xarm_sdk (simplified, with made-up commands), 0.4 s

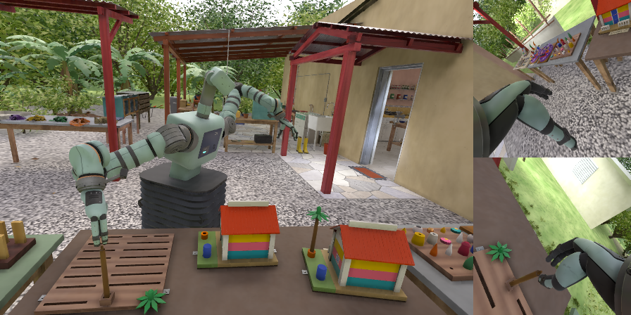R 196 -677 910, 0 0 -100, 76 -65 0, 26, tips 13 21 104, 20 58 105, 5 60 105. L 434 353 1020, 0 0 -100, -100 0 0, 81, tips 13 10 103, 18 -89 104, 3 -90 105. Base. Camera 679 -1042 1280, -35 90 -27, 92 38 6
right.set_servo_cartesian([195.6, -677.0, 909.9, -179.9, 0.0, 49.4])
right.set_gripper_position(272)
right.move_thumb(13.1, 20.7, 104.0)
right.move_index(19.9, 58.2, 105.0)
right.move_middle(4.8, 59.9, 104.9)
left.set_servo_cartesian([434.4, 353.3, 1020.3, -179.8, 0.1, -89.9])
left.set_gripper_position(850)
left.move_thumb(12.7, 10.3, 103.3)
left.move_index(17.8, -89.0, 104.3)
left.move_middle(3.4, -89.5, 105.2)
base.move(0.0, 0.0, 0.0)

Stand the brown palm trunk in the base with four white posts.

right.set_servo_cartesian([195.6, -677.7, 891.2, -179.9, 0.0, 49.4])
right.set_gripper_position(291)
right.move_thumb(13.1, 18.9, 104.0)
right.move_index(19.6, 59.4, 104.9)
right.move_middle(5.8, 59.2, 104.8)
left.set_servo_cartesian([434.4, 353.2, 1020.3, -179.8, 0.1, -89.9])
